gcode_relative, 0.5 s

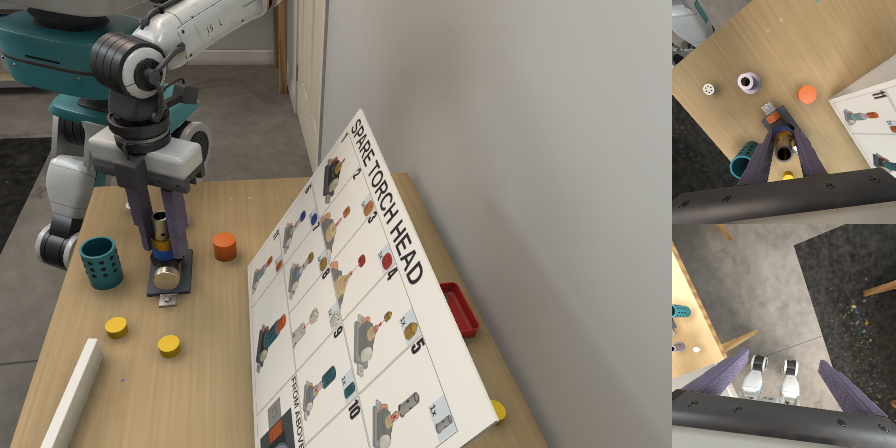R 439 -30 279, 0 0 -100, 0 -100 0, 128. L 438 458 61, 0 0 -100, -2 100 0, 37. Base. Camera 880 830 547, -75 -21 -63, -32 95 6

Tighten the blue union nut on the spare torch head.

T2 G91 G1 X0.0 Y0.0 Z0.0 A0.0 B0.0 C-2.6 S49.6
